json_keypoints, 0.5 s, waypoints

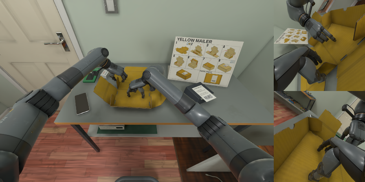R 594 10 18, 1 3 -100, 19 98 3, 52, tips 19 -5 123, 27 84 126, 6 44 74, -13 40 65. L 703 122 58, 26 -1 -96, 7 100 1, 39, tips 17 -18 124, 26 -71 125, 6 -75 125, -13 -40 67. Base. Head 0 47. Camera 125 -2 556, 69 0 -73, 0 -100 0
{"right": {"points": [592.6, 6.3, 138.1, 587.1, -25.9, 17.1, 600.6, 45.3, 19.3], "thumb": [19.1, -4.9, 122.8], "index": [26.9, 84.3, 125.6], "middle": [5.6, 43.8, 73.6], "ring": [-13.2, 40.4, 65.2]}, "left": {"points": [671.2, 122.5, 173.9, 705.0, 151.0, 58.5, 700.8, 92.6, 57.7], "thumb": [17.1, -17.9, 123.8], "index": [25.7, -71.4, 124.7], "middle": [5.6, -74.5, 124.7], "ring": [-13.1, -40.0, 67.1]}, "base": [0.0, 0.0, 0.000], "head": [0.000, 0.820]}

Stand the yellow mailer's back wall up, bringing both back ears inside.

{"right": {"points": [592.0, 9.0, 117.1, 585.6, -25.2, -3.3, 598.3, 45.9, -2.5], "thumb": [17.0, 0.1, 124.1], "index": [28.3, 93.3, 125.3], "middle": [5.6, 43.8, 73.7], "ring": [-13.2, 40.4, 65.3]}, "left": {"points": [674.9, 123.7, 170.9, 707.6, 143.7, 55.3, 704.6, 102.0, 54.8], "thumb": [17.2, -26.3, 123.8], "index": [25.3, -61.9, 124.7], "middle": [5.6, -64.9, 124.7], "ring": [-13.0, -39.7, 66.7]}}
